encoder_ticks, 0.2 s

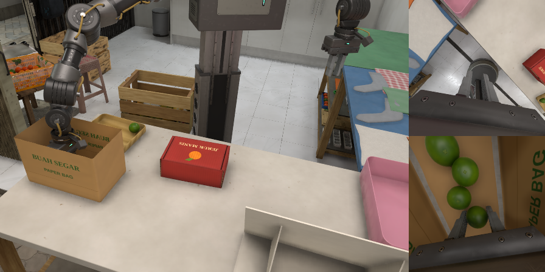R joints 56 61 -101 50 -42 10 -152, 428 -684 797, 9 -5 -99, 85 -52 10, 42. L joints 119 30 -121 121 -64 13 -1, 459 220 1122, 0 0 -100, 2 -100 0, 22. Torso joints 864. Base. Camera 1322 -483 1533, -79 24 -57, 25 97 6
2686,2748,894,2617,1574,2158,315,42,3396,2388,672,3424,1318,2196,2033,22,864,0,0,2048

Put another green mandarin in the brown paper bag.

2671,2736,893,2594,1592,2170,314,57,3396,2388,672,3424,1318,2196,2033,22,864,0,0,2048
